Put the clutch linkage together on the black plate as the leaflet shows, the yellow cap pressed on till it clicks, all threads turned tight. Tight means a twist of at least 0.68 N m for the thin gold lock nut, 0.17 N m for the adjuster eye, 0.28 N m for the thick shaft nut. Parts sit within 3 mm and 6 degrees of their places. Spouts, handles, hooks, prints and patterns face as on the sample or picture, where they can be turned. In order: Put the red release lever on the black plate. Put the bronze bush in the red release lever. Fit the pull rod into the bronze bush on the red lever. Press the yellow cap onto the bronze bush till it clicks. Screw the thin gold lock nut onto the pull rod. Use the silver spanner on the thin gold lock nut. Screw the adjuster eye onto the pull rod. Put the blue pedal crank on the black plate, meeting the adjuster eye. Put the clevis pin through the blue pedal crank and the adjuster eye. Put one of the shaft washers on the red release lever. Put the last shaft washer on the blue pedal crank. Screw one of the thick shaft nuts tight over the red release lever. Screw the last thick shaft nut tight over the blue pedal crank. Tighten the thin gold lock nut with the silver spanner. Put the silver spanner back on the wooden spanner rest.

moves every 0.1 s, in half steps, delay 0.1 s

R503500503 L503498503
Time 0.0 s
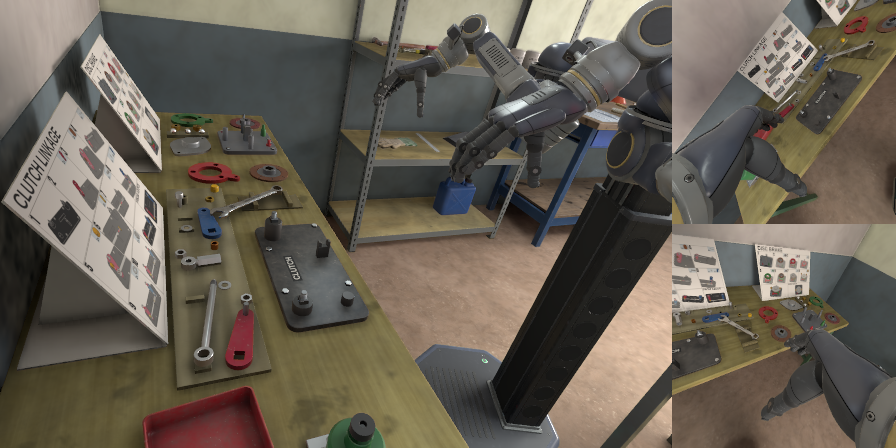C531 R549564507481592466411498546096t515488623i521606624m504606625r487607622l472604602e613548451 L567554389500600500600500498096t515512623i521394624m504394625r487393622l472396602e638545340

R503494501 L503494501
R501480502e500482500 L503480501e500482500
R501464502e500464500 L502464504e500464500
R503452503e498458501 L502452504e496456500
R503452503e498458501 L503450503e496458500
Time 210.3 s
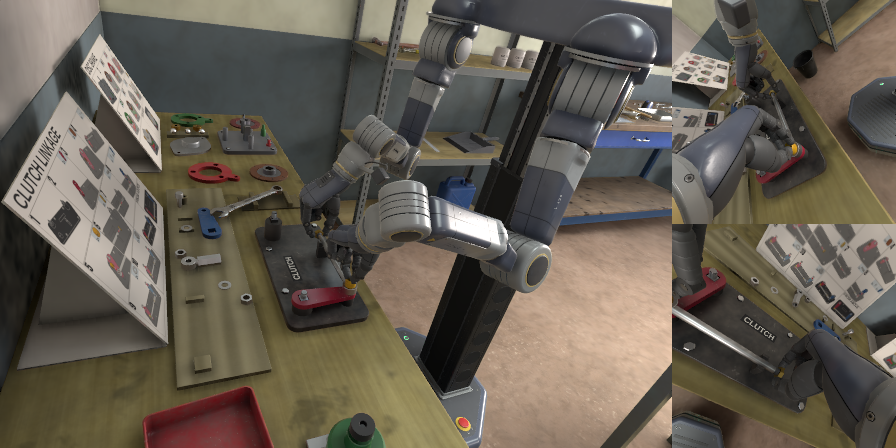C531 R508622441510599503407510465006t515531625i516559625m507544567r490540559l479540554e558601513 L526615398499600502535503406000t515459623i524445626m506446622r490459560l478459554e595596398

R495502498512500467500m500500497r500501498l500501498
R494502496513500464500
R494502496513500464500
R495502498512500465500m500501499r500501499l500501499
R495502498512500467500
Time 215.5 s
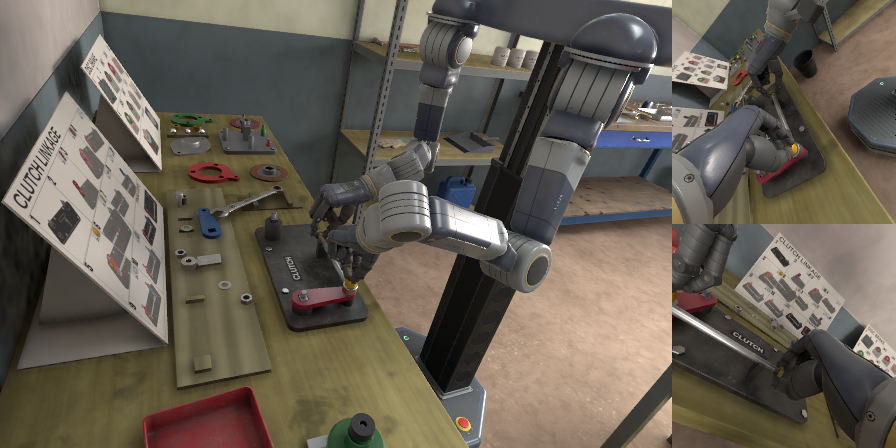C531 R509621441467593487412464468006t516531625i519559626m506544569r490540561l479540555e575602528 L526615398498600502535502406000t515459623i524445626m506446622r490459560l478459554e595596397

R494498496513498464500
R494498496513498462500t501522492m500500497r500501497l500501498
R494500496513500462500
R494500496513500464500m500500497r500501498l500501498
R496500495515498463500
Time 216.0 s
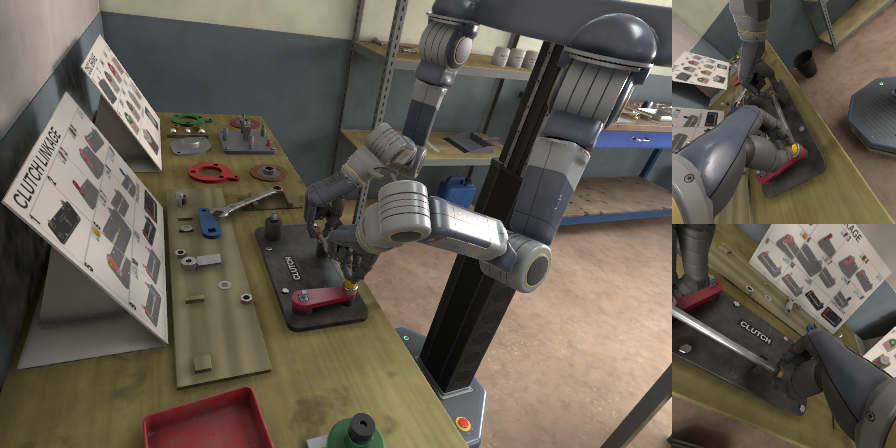C531 R508622441500600499406499465006t516530625i519558626m507544565r490541558l478540553e562602517 L526615398499600502535502406000t515459623i524445626m506446622r490459560l478459554e595596397

R496500495515498463500
R494500496513500462500t502522492m500501498r500501499l500501499
R494500496513500462500
R494502496513498464500
R496502495513498464500r499501499
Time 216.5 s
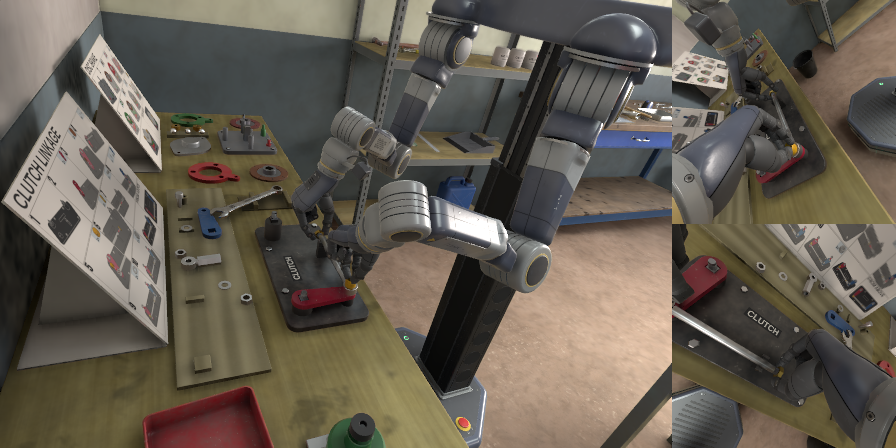C531 R508622441533594512413535467006t517530625i519558626m507545562r490542557l478542551e548597505 L526615398499600502535502406000t515459623i524445626m506446622r490459560l478459554e595596397

R496502495513500464500
R494502496512500465500
R495504498511500463500
R497504497512500465500
R499502498509500479500
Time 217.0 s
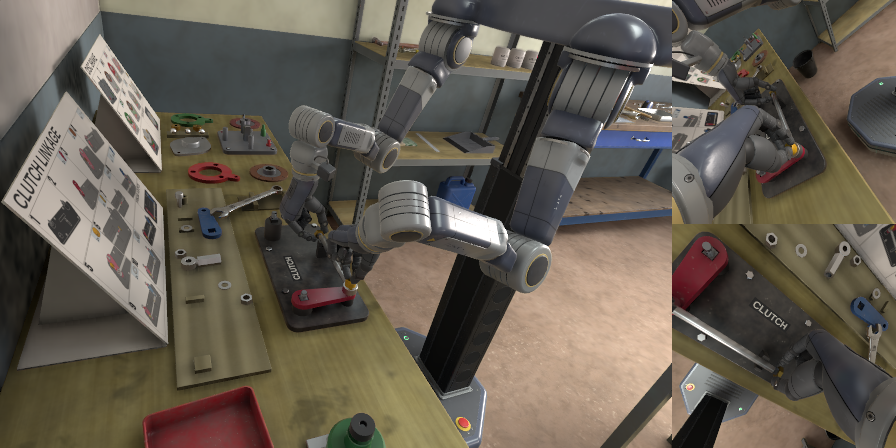C531 R508622441560577521428563472006t517530625i519559626m507545562r489543556l478542551e540591498 L526615398499600502535502406000t515459623i524445626m506447622r490459560l478459554e595596398

Rt502522492
hold
hold
R499500498t502517495i500484494
Rt500506499i499495499
Rt500499500i500501500
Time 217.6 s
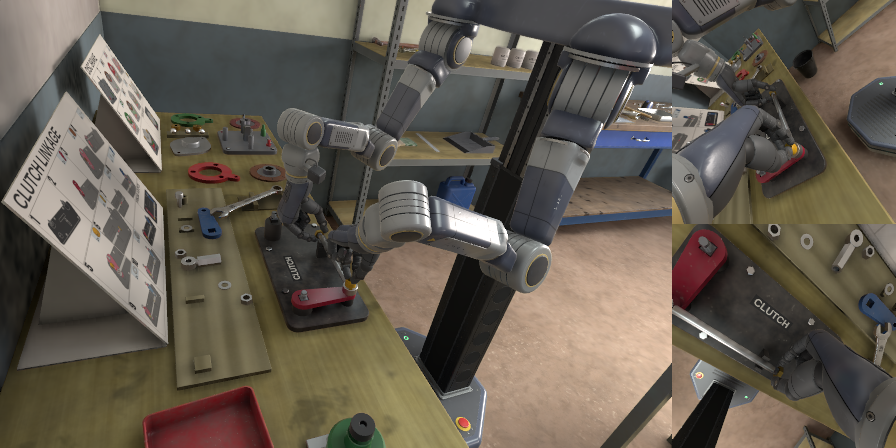C531 R508622440564574523431568474007t517530625i518559626m507545562r489543556l478542551e537589495 L526615398499600502535502406000t515459623i524445626m506447622r490459560l478459554e595596398

Rt500498500i501502500
Rt500497500i501503500
Rt500496500i501504500
Rt499497499i499507499m500499505r500500503l501498502
Rt499500499i497505499m500499506r500499504l501497503
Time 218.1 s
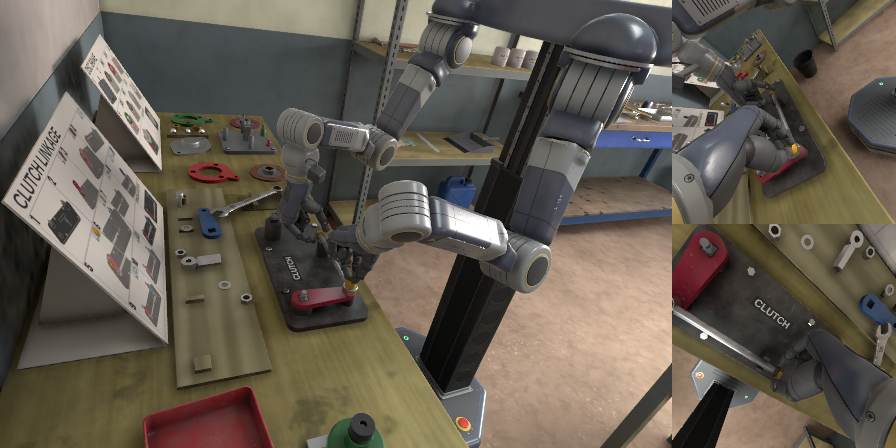C531 R508622440564573524431568474014t517525625i519564626m507544563r489542556l478541551e537589495 L526615398499600502535502406000t515459623i524445626m506446622r490459560l478459554e595596398

Rm500500506r500498507l500499504
Rt499501500m500500506r500499504l500499503
Rt499501500i499499500m500500506r500500504
Rm500499504r500500502l501500502
R500500500499500503500m500500502r500500502l501500502
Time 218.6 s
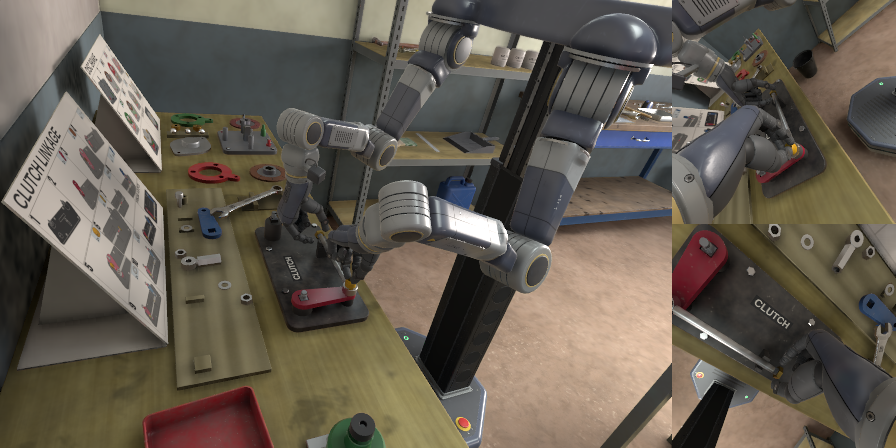C531 R508622440564573524431568474014t515526624i516567625m507544572r490541563l478539556e537589495 L526615398499600502535502406000t515459623i524445626m506446622r490459560l478459554e595596398

R503498501496500512500m500500501r500500502
R503496503492500523500l500500502
R506496504487500538500
R508496503483500548500r500499501l500500502
R510496503480500551500
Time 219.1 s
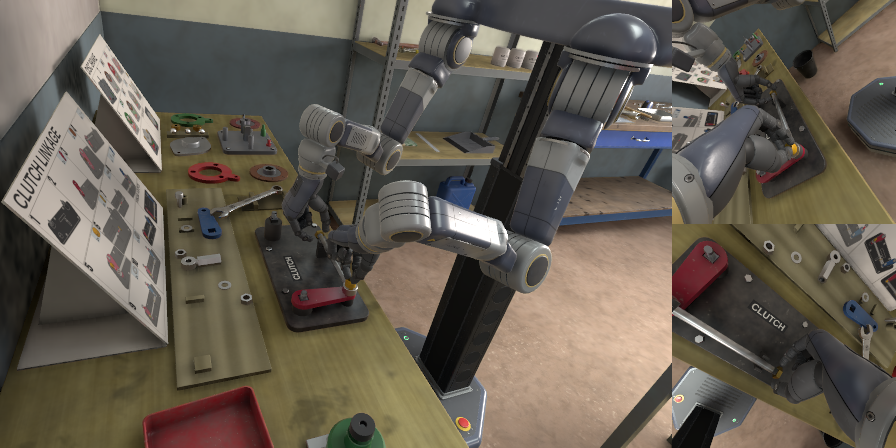C531 R508622441541590515416544469013t515527624i516566625m507543574r490541565l478539559e545595502 L526615398499600502535502406000t515459623i524445626m506446622r490459560l478459554e595596398

R510496503480500551500
R510498503480500551500
R510500504480500551500
R510500504483500553500
R510502503483500553500
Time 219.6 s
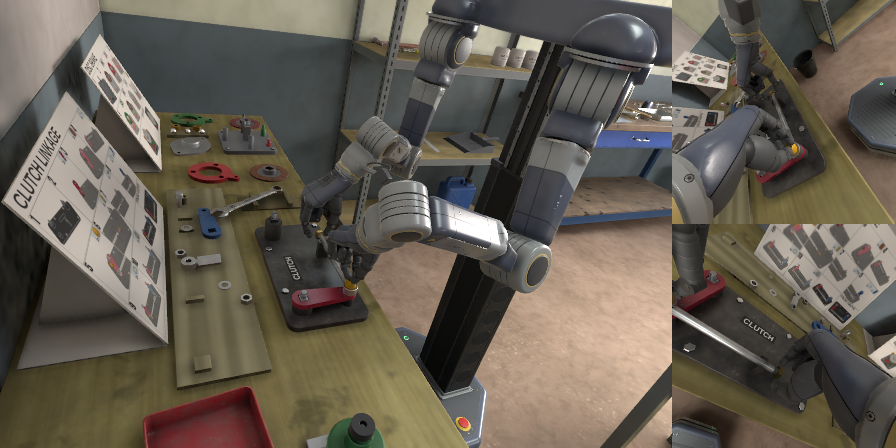C531 R509621441493600497407493465013t515527624i516566625m507543574r490540566l478539560e565602519 L526615398499600502535502406000t515459623i524445626m506447622r490459560l478459554e595596397

R510504503480502551500
R508504503482502551500
R508504503485500543500
R505504502490498532500
R503504501494500518500
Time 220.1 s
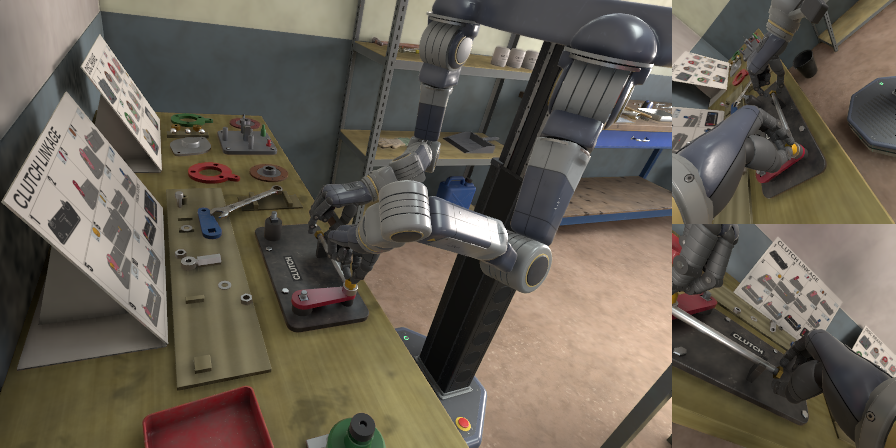C531 R510621441454587482419451469013t515527624i516566625m507543574r490540566l478539560e580601533 L526615398499600502535502406000t515459623i524445626m506447622r490459560l478459554e595596397

hold
hold
R497500499500500500500
hold
Rt500504500i500497500
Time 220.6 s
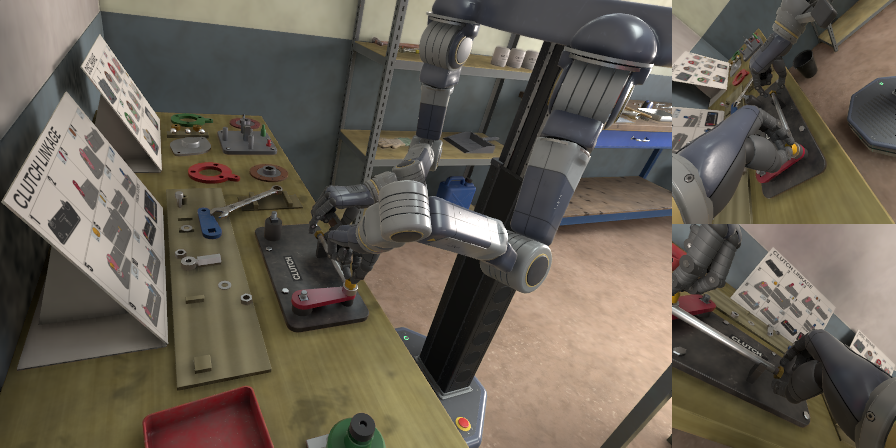C531 R509621441452586481420448470013t515527624i516566625m507543574r490540566l478539560e580601533 L526615398499600502535502406000t515459623i524445626m506447622r490459560l478459554e595596397

R497500499503500490500t500505500i500496500
R498498496506500482500i500496500
R498498496505500487500t499500500i500495500
Rt500499500i500495500
Ri500495500
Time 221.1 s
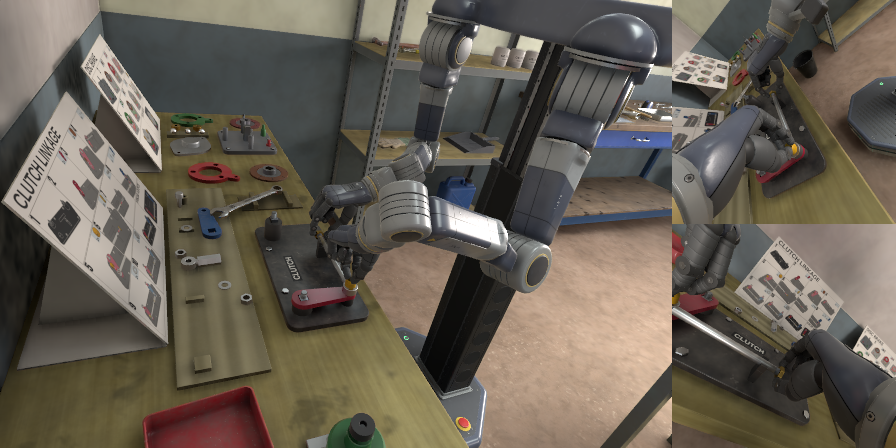C531 R509622441459590484416456469009t514529625i516561626m507543574r490540566l478539560e578602531 L526615398499600502535502406000t515459623i524445626m506447622r490459560l478459554e595596397

Rt501505499i500497499
Rt502514496i502491496m500500498r500500498l501500498
R500500500501500497500t502521494i503485494m500500497r500500497
R497498499505500487500t502522493i503482493l501501497
R494498496509500475500t502520493m500500497r500500497l501501497
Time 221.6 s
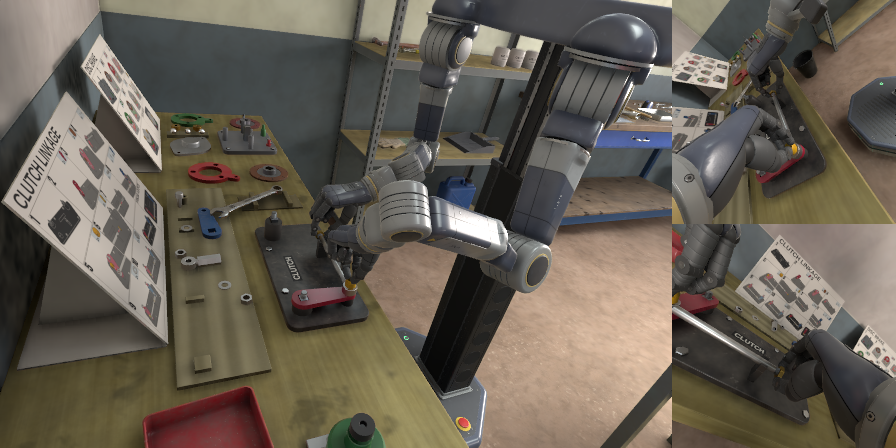C531 R509621441463592486414460468005t515531624i516560625m507544571r490540564l479539557e576602529 L526615398498600502535502406000t515459623i524445626m506447622r490459560l478459554e595596397

R492498497512500467500m500500497r500500497
R493498499512500467500m500500497l500500498
R495498498512500467500m500500497r500500497l500500498
R495500498512498467500
R495500498512498467500i503484494m500500497r500501497l500501498
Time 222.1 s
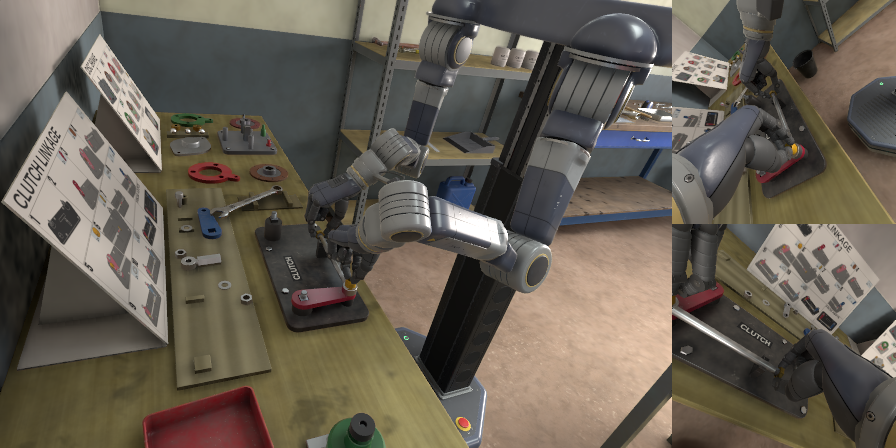C531 R509621440489599495407488465006t515530624i516558625m507544568r490540560l479540554e567602521 L526615398499600502535502406000t515459623i524445626m506447622r490459560l478459554e595596397

R494500496512500467500
R494500496512500465500m500500497r500501498l500501498
R495500498513500464500
R495500498514500466500
R494500496512500467500t502521493m500501498r500501499l500501499
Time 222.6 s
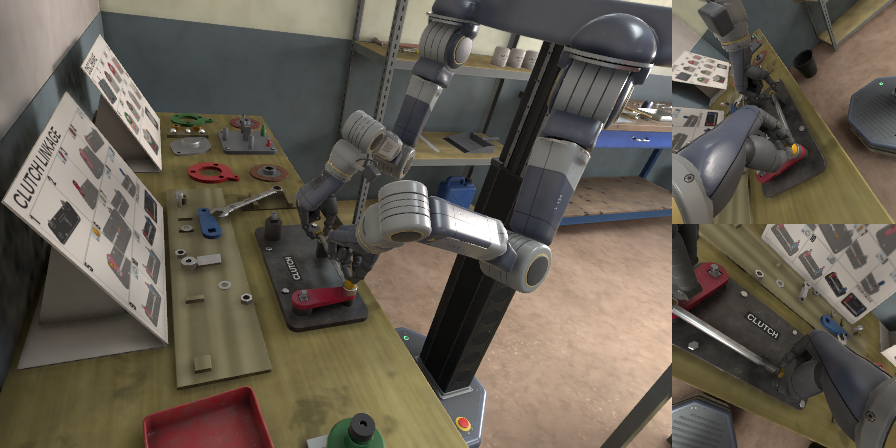C531 R508622440524597509409525466006t515530624i516558625m507544564r490541557l478541552e552599508 L526615398499600502535502406000t515459623i524445626m506447622r490459560l478459554e595596397

R494502496512500467500
R495502498512500467500
R495502498512500467500r500501499
R495502498512500467500
R495504498512500467500
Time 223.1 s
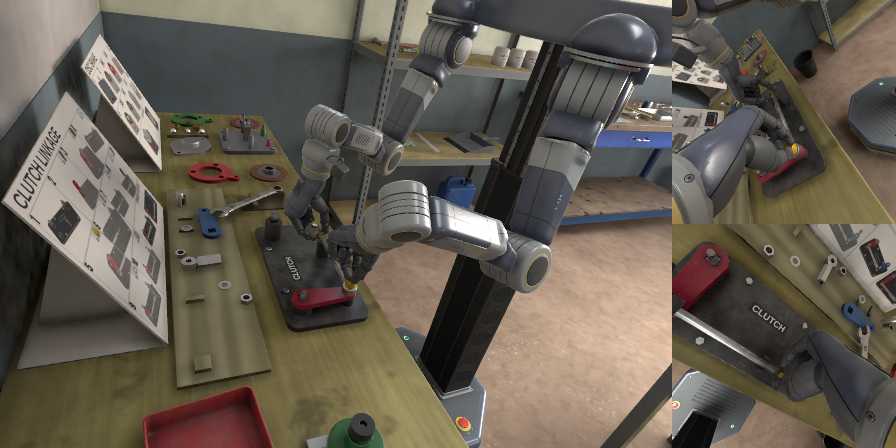C531 R508622440549585518420553470007t515530624i516558625m507545562r490542556l478542551e543594501 L526615398499600502535502406000t515459623i524445626m506447622r490459560l478459554e595596398

R497504497510500468500
R499502498507498480500
hold
R500498500500500500500
hold
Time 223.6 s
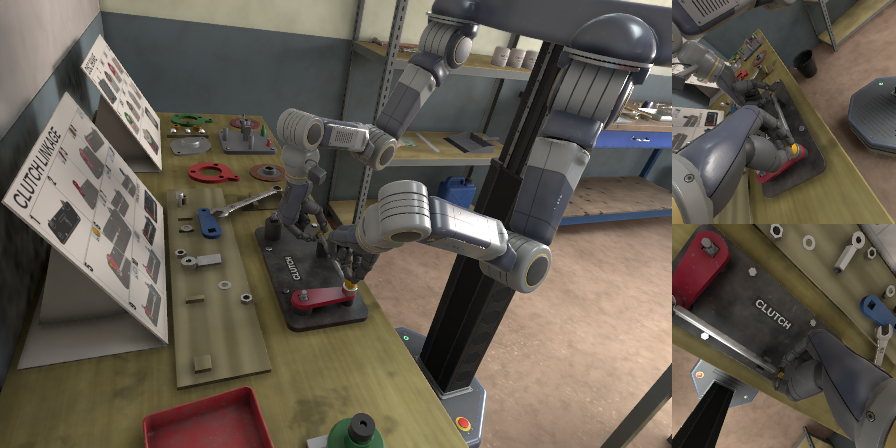C531 R508622440564573524431568474007t515530624i516558625m507545562r490543556l478542551e537589495 L526615398499600502535502406000t515459623i524445626m506447622r490459560l478459554e595596398

Rt501516495i502488495
Rt500506499i500496499
Rt500499500i500501500
Rt500498500i500502500
Rt500497500i500503500
Rt500497500i500503500
hold
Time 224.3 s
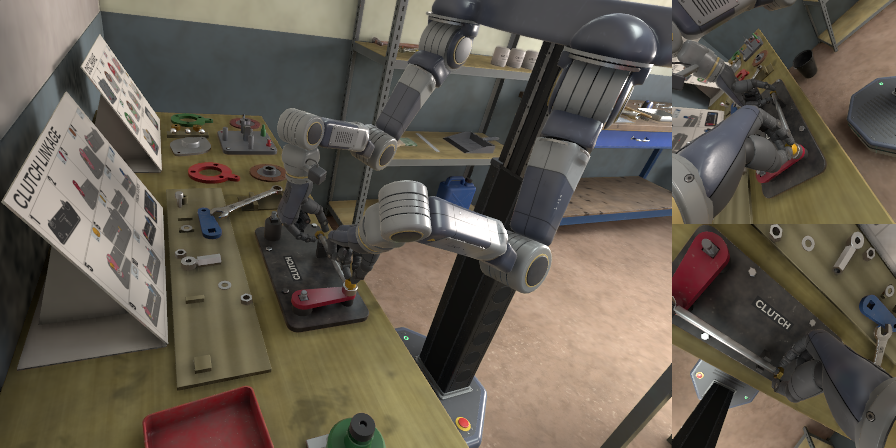C531 R508622440564573524431568474013t515526625i516563625m507545562r490543556l478542551e537588495 L526615398499600502535502406000t515459623i524445626m506447622r490459560l478459554e595596398

Rt500499500i499503500m500499503r500499502l500499502
Rm500499506r500499504
Rt500501500i499502500r500497505l501498506
R500500500499500503500m500500505r500499506l501499503
R503500501496500512500i500501500l501498505
R505498502492500523500r500501503l500499504
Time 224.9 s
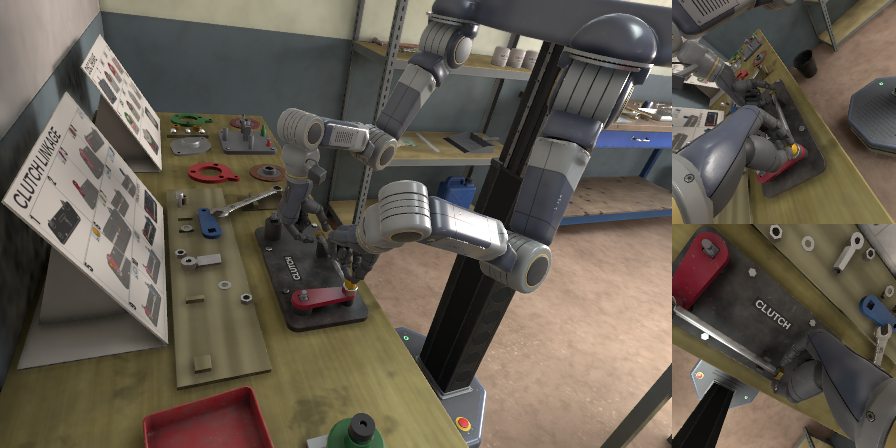C531 R508622440562575523430566473014t515526625i515566625m507544569r490540562l478540556e538590496 L526615398499600502535502406000t515459623i524445626m506447622r490459560l478459554e595596398

R507496501485500537500m499500502r500500502l500499503
R508494503483500548500m499500502r500500502l500500502
R509496505482502551500
R510496503480500551500m500500502
R510498503481500553500m500500502
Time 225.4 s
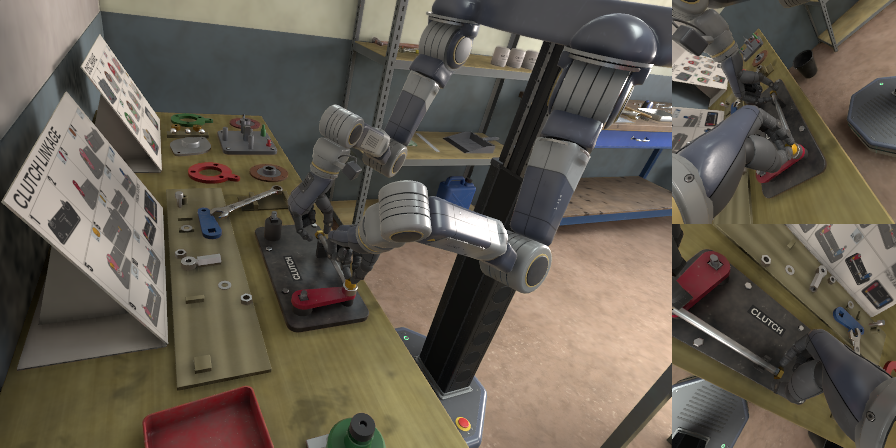C531 R508622440528596510411530466014t515527625i515567625m506544571r490540565l478539560e552599508 L526615398499600502535502406000t515459623i524445626m506447622r490459560l478459554e595596398

R510500503481500553500m500500502
R510500504480500551500m500500502
R510502504482500551500
R510502503482502551500
R508504503482502551500
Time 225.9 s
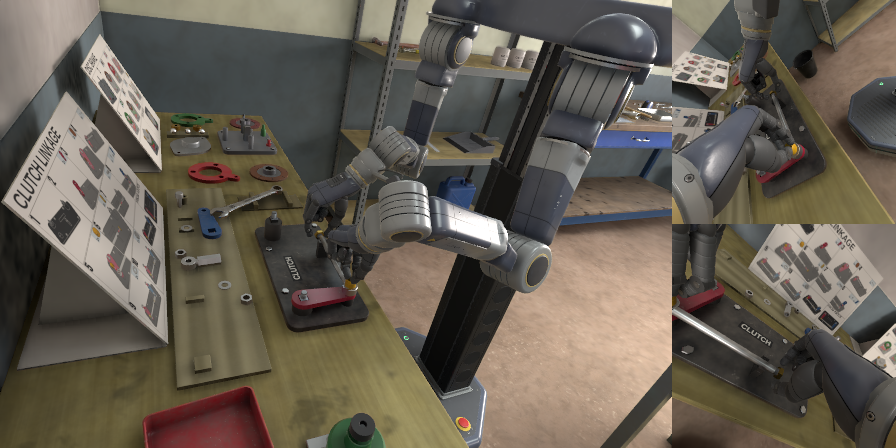C531 R509621440479597492409478466014t515526625i515567625m506543574r490541566l478539560e572602525 L526615398499600502535502406000t515459623i524445626m506447622r490459560l478459554e595596397

R508504503483500544500
R507504501488498533500
R502502499494500518500
hold
hold
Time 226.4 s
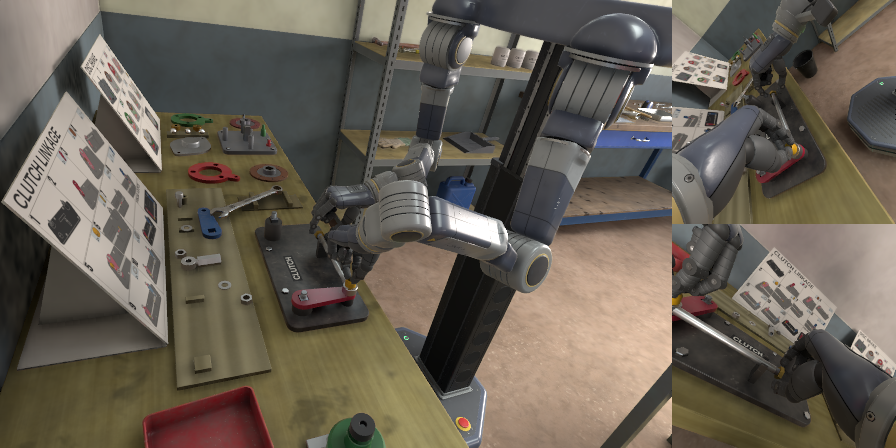C531 R510621440452586481420448470014t515526625i515567625m506543574r490541566l478539560e580601533 L526615398498600502535502406000t515459623i524445626m506447622r490459560l478459554e595596397

hold
R498502501501500502500t500506499i500497500
R500502500499500503500i500496500
Rt500506500
Rt500499500i500496500
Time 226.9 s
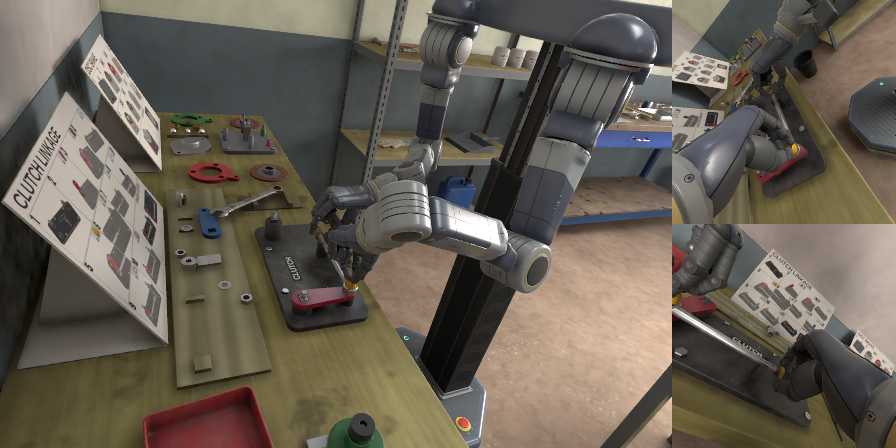C531 R510622440451585481420447470009t515530624i515564625m506543574r490541566l478539560e580601533 L526615398499600502535502406000t515459623i524445626m506447622r490459560l478459554e595596397

Ri500496500
Ri500496500
Ri500495500
R498500501501500497500t501505499i501497499
R496498500507500484500t502512497i502490496m500500498r500500498l501500498
R493498499512500471500t502520494i503484493m500500497r500500497
